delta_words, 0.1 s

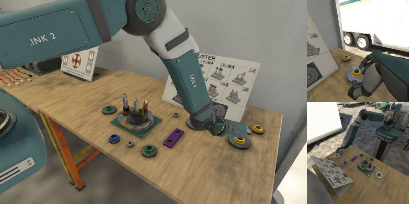R 303 470 518, 23 76 61, 94 -2 -33, 27, tips 16 17 106, 16 76 108, 6 43 74. Base. Camera 529, -1 53 85, 100 2 0

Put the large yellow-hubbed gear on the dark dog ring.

R right 28 down 15 near 20 tipaway 3 cw 5 close 1t500500500i500500500m500500500
